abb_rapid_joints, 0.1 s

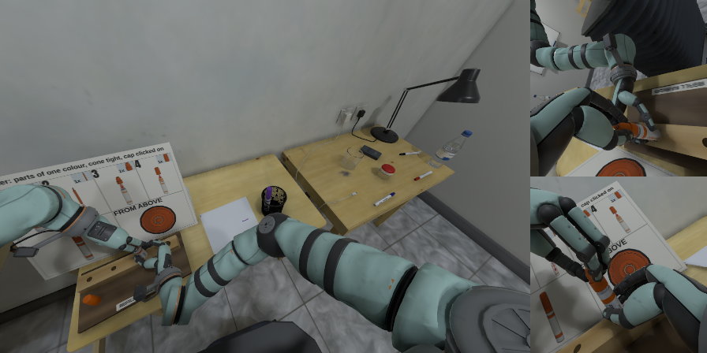R joints 77 -4 -108 72 6 -90 -132, 466 220 67, 45 86 -24, 89 -46 0, 14, tips 13 26 104, 19 52 105, 4 53 105. L joints 55 68 -49 102 132 -85 -64, 465 222 123, 17 -4 -98, 52 85 6, 8, tips 13 -29 104, 17 -50 105, 4 -49 105. Torso joints 163. Base. Camera 196 -26 615, 62 -26 -74, -31 -95 8
T_ROB_R: MoveAbsJ [77.2,-3.7,-107.9,71.5,5.8,-90.2,-132.4], vmax, fine, tool0;
T_ROB_R: g_MoveTo 13.7;
T_ROB_R: Set_thumb [13.3,26.4,104.0];
T_ROB_R: Set_index [18.5,52.3,105.1];
T_ROB_R: Set_middle [3.7,53.1,105.0];
T_ROB_L: MoveAbsJ [55.4,67.8,-48.8,101.9,132.3,-84.9,-63.7], vmax, fine, tool0;
T_ROB_L: g_MoveTo 8.4;
T_ROB_L: Set_thumb [13.1,-28.5,104.4];
T_ROB_L: Set_index [17.1,-50.4,104.7];
T_ROB_L: Set_middle [3.6,-48.6,105.1];
Set_torso [163.3];
Set_base [0.0,0.0,0.0];

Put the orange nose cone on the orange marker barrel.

T_ROB_R: MoveAbsJ [77.2,-3.7,-107.9,71.6,5.8,-90.1,-132.4], vmax, fine, tool0;
T_ROB_R: g_MoveTo 0.0;
T_ROB_R: Set_thumb [14.9,44.4,97.2];
T_ROB_R: Set_index [17.0,41.6,100.9];
T_ROB_R: Set_middle [4.0,45.9,102.6];
T_ROB_L: MoveAbsJ [62.7,61.6,-54.0,93.0,143.8,-106.2,-76.1], vmax, fine, tool0;
T_ROB_L: g_MoveTo 0.0;
T_ROB_L: Set_thumb [13.5,-39.6,101.0];
T_ROB_L: Set_index [16.9,-44.8,103.1];
T_ROB_L: Set_middle [3.9,-44.8,104.0];
